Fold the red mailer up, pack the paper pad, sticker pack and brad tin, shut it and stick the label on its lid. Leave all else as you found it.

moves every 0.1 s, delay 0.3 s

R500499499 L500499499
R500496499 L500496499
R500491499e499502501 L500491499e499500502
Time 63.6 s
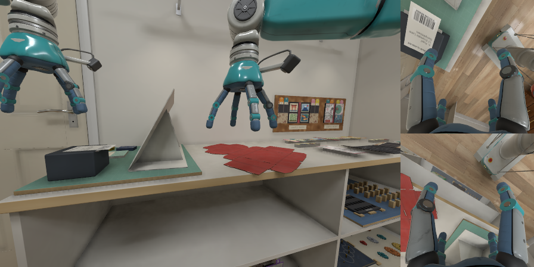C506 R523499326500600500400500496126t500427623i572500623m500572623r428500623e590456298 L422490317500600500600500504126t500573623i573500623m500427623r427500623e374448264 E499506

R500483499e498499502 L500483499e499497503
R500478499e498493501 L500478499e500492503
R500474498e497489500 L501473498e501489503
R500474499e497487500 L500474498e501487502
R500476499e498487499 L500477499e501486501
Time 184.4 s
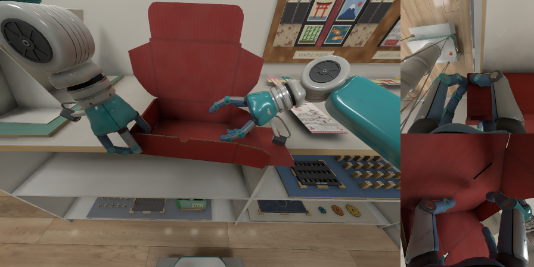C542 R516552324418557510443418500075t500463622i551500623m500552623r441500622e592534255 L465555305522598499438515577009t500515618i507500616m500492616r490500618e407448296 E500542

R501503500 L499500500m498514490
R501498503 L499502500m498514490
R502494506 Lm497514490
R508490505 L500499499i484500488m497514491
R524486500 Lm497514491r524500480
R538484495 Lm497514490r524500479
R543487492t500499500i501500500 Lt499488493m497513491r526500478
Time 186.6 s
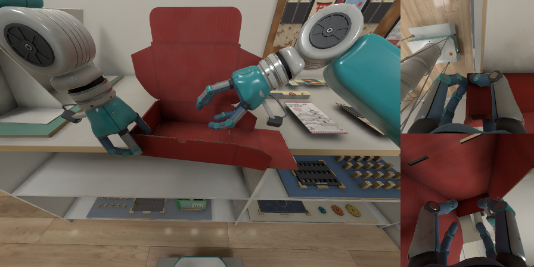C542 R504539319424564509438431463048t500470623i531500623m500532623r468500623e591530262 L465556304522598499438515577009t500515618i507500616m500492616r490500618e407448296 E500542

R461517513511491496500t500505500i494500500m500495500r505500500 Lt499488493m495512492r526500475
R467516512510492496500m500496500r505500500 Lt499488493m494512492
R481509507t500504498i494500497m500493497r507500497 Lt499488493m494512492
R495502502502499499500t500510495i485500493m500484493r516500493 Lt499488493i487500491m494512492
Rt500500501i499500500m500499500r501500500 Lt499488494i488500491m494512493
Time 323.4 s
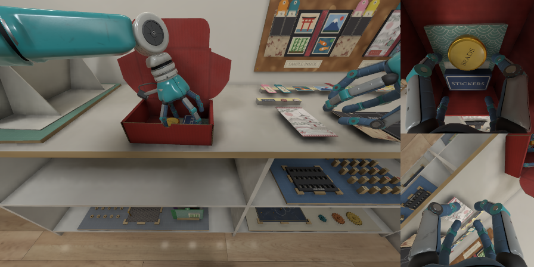C538 R569527312475580554495443582038t500474623i526500623m500526623r474500623e641498242 L490550339532595498437523574112t500563623i564500623m500437624r438500624e418495293 E500538

L500491499i512500498
L500492499t500500501i500500501m500499500r499500500
L500497500501500504500t500505497i503500498m500495497r495500497
L500503500501500509500t500513492i512500492m500487492r487500492
L500506500501500511500t500516489i516500489m500483489r483500489
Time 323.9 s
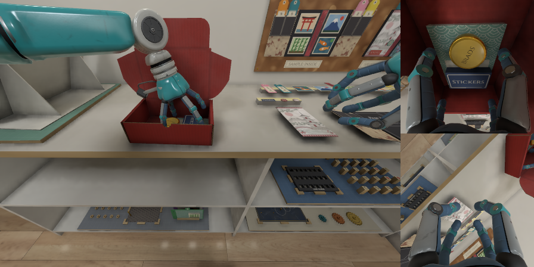C538 R569527312475580554495443582038t500474623i526500623m500526623r474500623e641498242 L490549339532595498437523574126t500575622i576500621m500426622r426500622e418494293 E500538

L500506500501500511500
L500506499501500511500m500493495
L500506499501500511500
L500506499501500512500m500497498
L499506500501501511500
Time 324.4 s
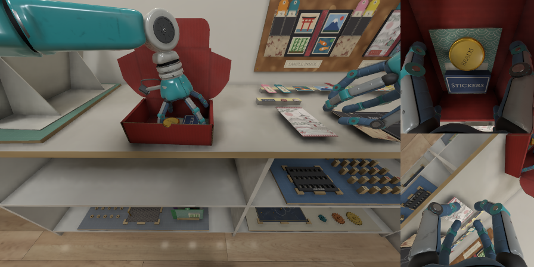C538 R569527312475580554495443582038t500474623i526500623m500526623r474500623e641498242 L489551339518598499435513575126t500589612i588500613m500412613r412500613e423492295 E500538

hold
L500500499500500502500m500498499
hold
Lm500498499
hold
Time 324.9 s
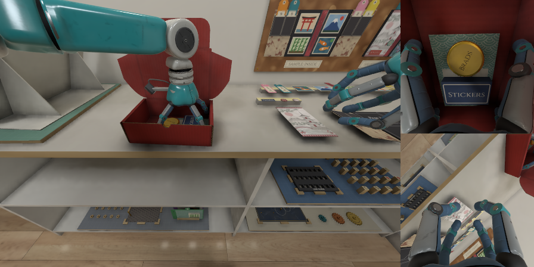C538 R569527312475580554495443582038t500474623i526500623m500526623r474500623e641498242 L489554339501600500434500575126t500591611i591500611m500409611r410500612e431490296 E500538

hold
hold
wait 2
L500503498t500497502i496500503m500502501r504500503
L500508497t500492505i488500507m500510506r513500507
L500510497500501500500t500486508i478500511m500520511r522500511
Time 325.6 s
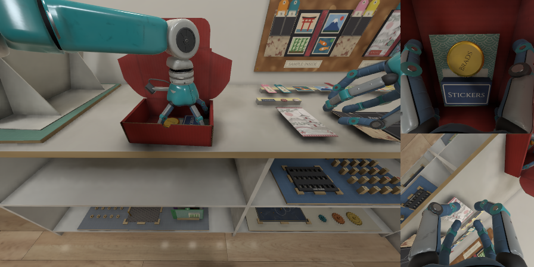C538 R569527312475580554495443582038t500474623i526500623m500526623r474500623e641498242 L489554339500600500434500575126t500591611i591500611m500409611r410500612e432490296 E500538

L500509498t500501499i502500498m500499499r497500498
L500506498i509500495r490500495
Li511500494m500490494r488500493
Li505500497m500494496r492500495
Li501500499r497500497
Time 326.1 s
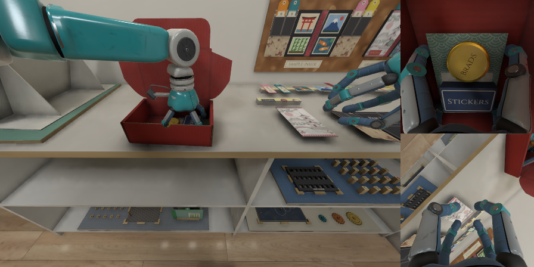C538 R569527312475580554495443582038t500474623i526500623m500526623r474500623e641498242 L489558339500600500434500575126t500584615i583500616m500417616r417500616e432492296 E500538

Li499500500m500497498r501500500
L500497499t500494505i494500504m500507505r507500505
L500495499t500490508i488500508m500512508r512500508
L500495500t500490507i488500508m500509506r512500508
Lt500490506i489500507m500507504r512500507
L499498500t500499501i502500499m500501501r504500503
